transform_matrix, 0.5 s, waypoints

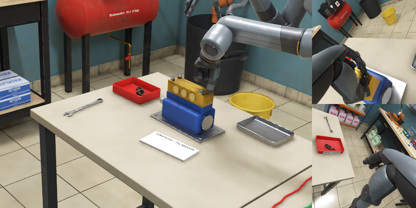R 479 -175 263, 0 0 -100, 100 0 0, 96, tips 17 -13 122, 29 106 123, 6 107 125, -18 107 121. L 479 254 142, -1 0 -100, -15 99 0, 1, tips 17 -33 107, 25 -57 109, 6 -44 69, -13 -41 62. Base. Camera 634 1745 787, 0 -90 -43, -100 -3 5
right matrix: 0.000 1.000 0.001 0.479 1.000 0.000 0.000 -0.175 0.000 0.001 -1.000 0.263; gripper: 0.096; thumb: 0.017 -0.013 0.122; index: 0.029 0.106 0.123; middle: 0.006 0.107 0.125; ring: -0.018 0.107 0.121
left matrix: -0.988 -0.154 -0.006 0.479 -0.154 0.988 0.000 0.254 0.006 0.001 -1.000 0.142; gripper: 0.001; thumb: 0.017 -0.033 0.107; index: 0.025 -0.057 0.109; middle: 0.006 -0.044 0.069; ring: -0.013 -0.041 0.062
base: 0.000 0.000 0.000

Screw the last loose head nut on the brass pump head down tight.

right matrix: 0.000 1.000 -0.001 0.480 1.000 0.000 0.000 -0.175 0.000 -0.001 -1.000 0.263
left matrix: -1.000 0.007 -0.006 0.480 0.007 1.000 -0.004 0.254 0.006 -0.004 -1.000 0.141; gripper: 0.008; thumb: 0.016 -0.029 0.107; index: 0.025 -0.063 0.109; middle: 0.006 -0.044 0.070
